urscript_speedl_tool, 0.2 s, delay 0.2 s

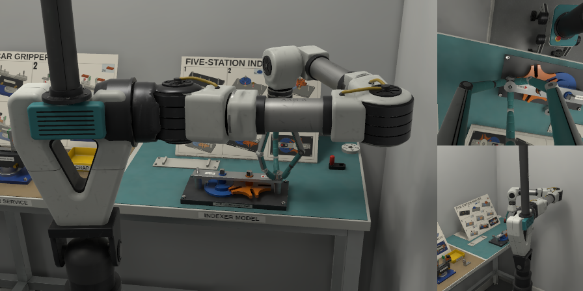R 139 696 1289, 0 100 0, -89 0 46, 20, tips 0 -16 199, 15 8 199, -14 9 199. Base. Camera 766, -1 43 90, 100 2 0

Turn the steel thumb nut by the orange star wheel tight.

speedl(in_tool([0.000, 0.000, 0.000, 0.03, 0.02, 0.30]), a=5)
rq_move(217)
set_thumb([0.000, 0.011, -0.001])
set_index([-0.013, -0.003, -0.010])
set_middle([0.008, -0.012, -0.006])
set_base([0.000, 0.000, 0.00])
